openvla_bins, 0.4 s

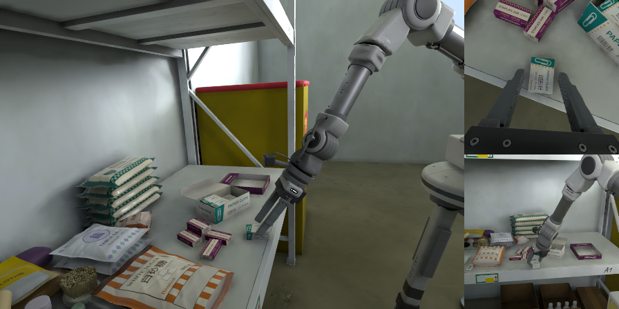R 72 174 641, -53 81 23, 2 -26 96, 52. Camera 876, -6 -96 -26

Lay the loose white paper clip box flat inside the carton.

124 137 130 128 128 128 165
